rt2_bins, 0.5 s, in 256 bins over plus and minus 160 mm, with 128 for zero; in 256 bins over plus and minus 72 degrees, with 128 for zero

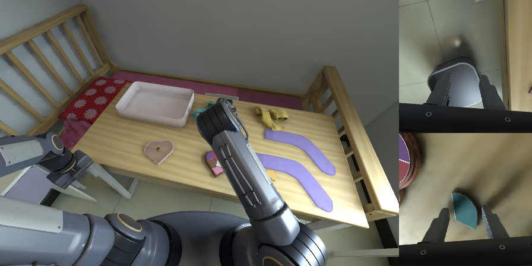R 580 -89 18, 0 0 -100, 88 48 -1, 50. L 262 419 161, 0 0 -100, 89 -46 0, 43. Base. Camera 47 4 748, 60 2 -80, 3 -100 0

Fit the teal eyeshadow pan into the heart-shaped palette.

0 128 128 126 128 127 128 181 128 128 128 128 128 128 156 128 128 128
